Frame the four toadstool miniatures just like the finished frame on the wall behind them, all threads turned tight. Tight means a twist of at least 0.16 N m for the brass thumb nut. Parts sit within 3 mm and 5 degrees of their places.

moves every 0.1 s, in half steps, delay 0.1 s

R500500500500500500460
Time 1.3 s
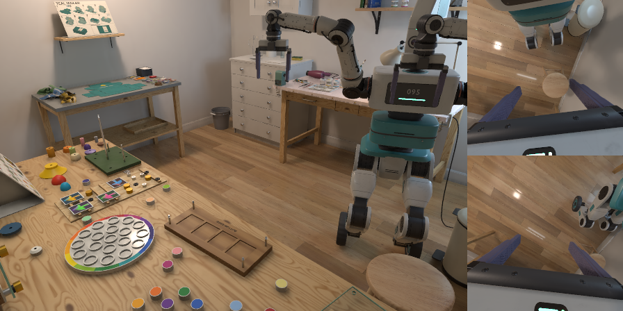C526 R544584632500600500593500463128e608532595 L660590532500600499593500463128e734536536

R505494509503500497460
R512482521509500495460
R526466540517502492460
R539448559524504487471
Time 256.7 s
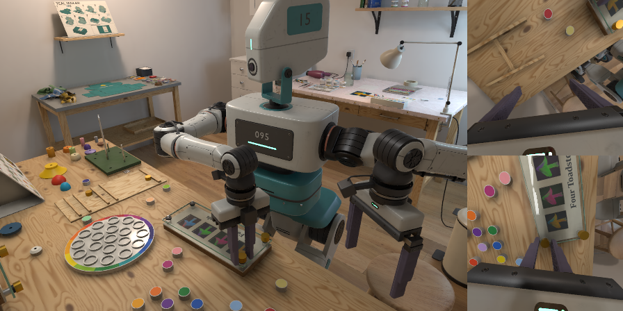C526 R502645401500600500587500549030e453587457 L568627373499600501470499595128e634584399

hold
hold
hold
hold
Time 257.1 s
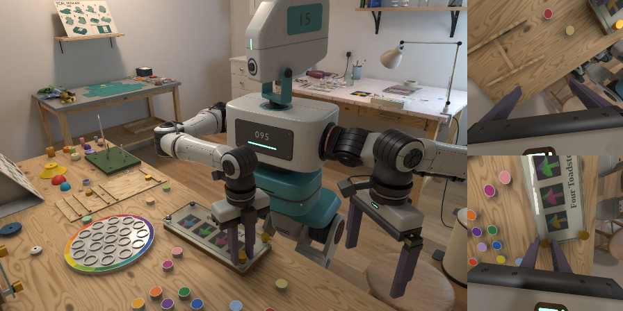C526 R502645401500600500587500549023e453587457 L568627373499600501470499595128e634584399

hold
hold
hold
R500500500500542500500
R500500500499584502500
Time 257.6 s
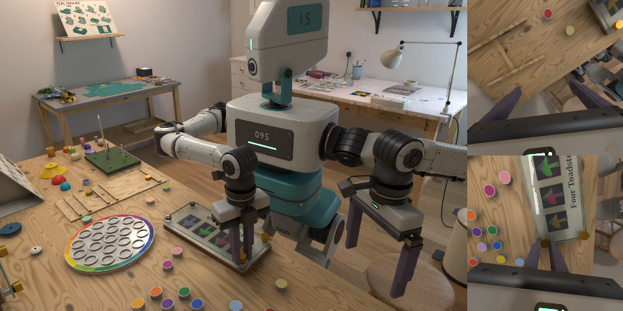C526 R502645401500600500593500537021e453587457 L568627373499600501470499595128e634584399

R500500500500598500500
R500500500500598500500
R500500500500598500500
R500500500500598500500
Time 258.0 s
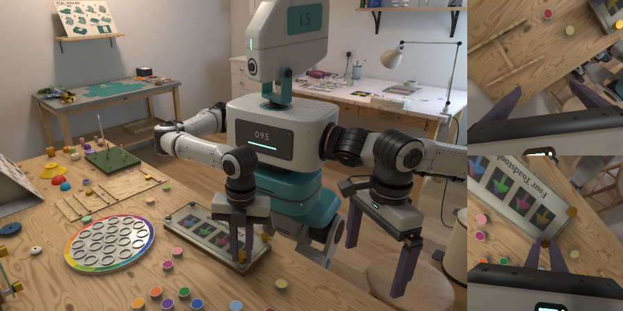C526 R502645401500600500593500464021e453586458 L568627373499600501470499595128e634584399

R500500500500598500500
R500500500500598500500
R500500500500598500500
R500500500500598500500
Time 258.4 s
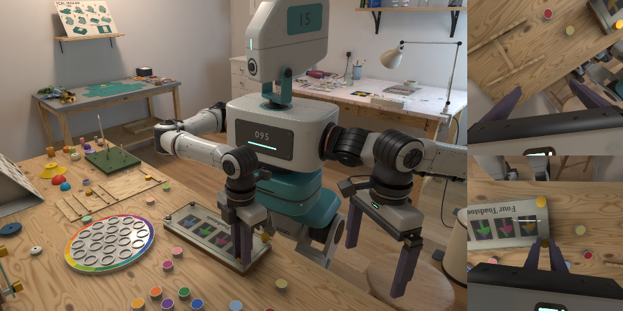C526 R502645401500600500543500410021e453586458 L568627373499600501470499595128e634584399

R500500500500598500500
R500500500500598500500
R500500500500598500500
R500500500500598500500
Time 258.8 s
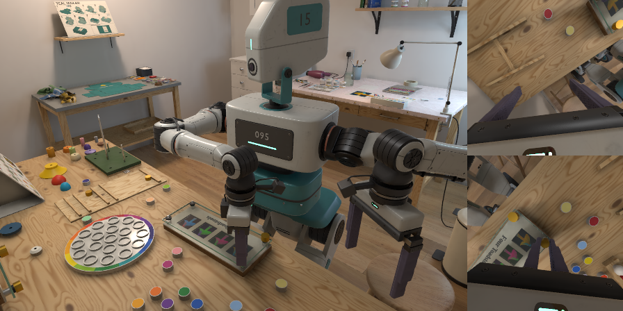C526 R502645401500600500470500405021e453584458 L568627373499600501470499595128e634584399

R500500500500598500500
R500500500500598500500
R500500500500598500500
R500500500500596500500
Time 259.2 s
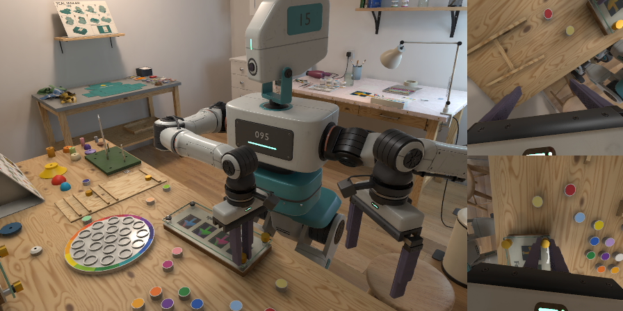C526 R502645401500600500413500451021e453583458 L568627373499600501470499595128e634584399

R500500500500588500500
R500500500500580500500
R500500500500576500500
R500500500500576500500
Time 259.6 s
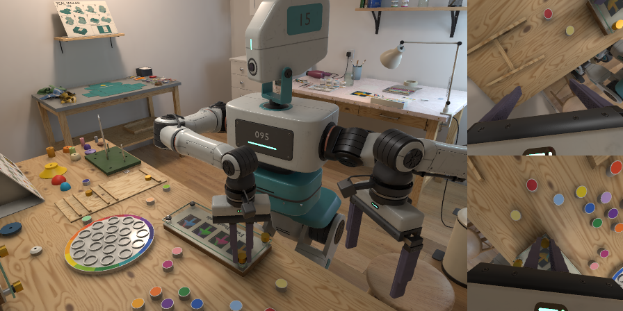C526 R502646401500600500401500512021e453582458 L568627373499600501470499595128e634584399

R500500500500576500500
R500500500500576500500
R500500500500578500500
R500500500500574500500
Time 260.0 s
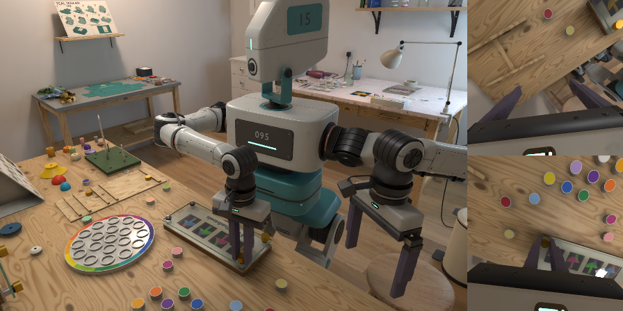C526 R502646401500600500423500563022e453580458 L568627373499600501470499595128e634584399

R500500500500546500500
hold
hold
R500500500500502500510
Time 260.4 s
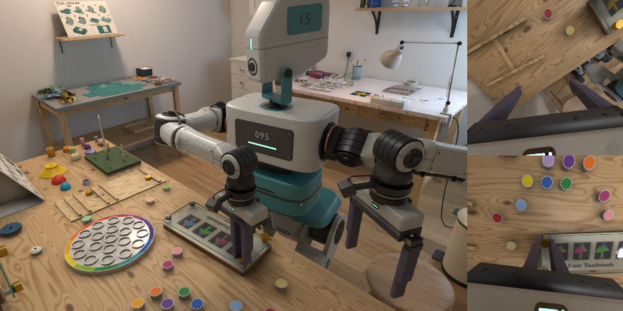C526 R502646401500600500437500578021e453580459 L568627373499600501470499595128e634584399

hold
hold
hold
hold
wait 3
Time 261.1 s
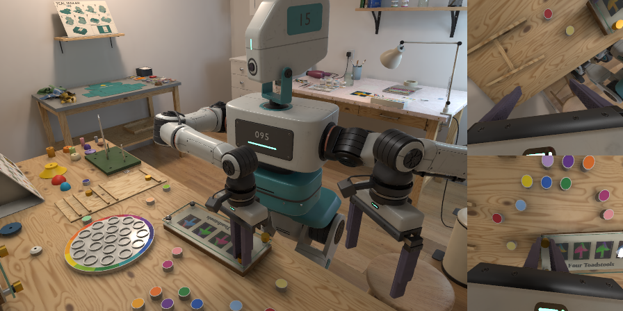C526 R502646401500600500437500578031e453580459 L568627373499600501470499595128e634584399

R500496500
R500484500
R497470503500498500500
R476460518500486500500
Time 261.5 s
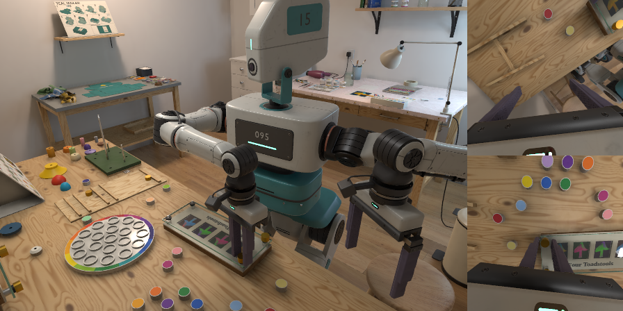C526 R502643401500600500437500578031e453578459 L568627373499600501470499595128e634584399

R451458535500476500500e452486529
R430472547500470500500e430496543
R419488558502466501500e420504556
R415496562502466501500
